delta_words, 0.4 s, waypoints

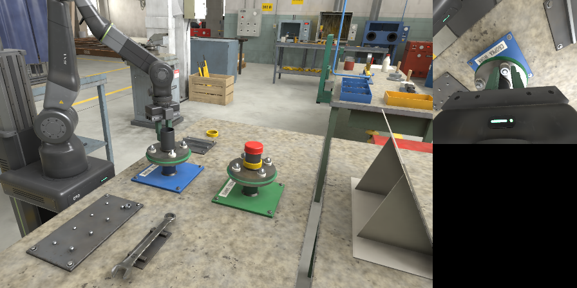R -176 397 962, 0 100 0, 76 0 64, 25. Base. Camera 523, 1 40 92, 100 -3 0

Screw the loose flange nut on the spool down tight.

R right 0 ccw 28 close 25 B500500500
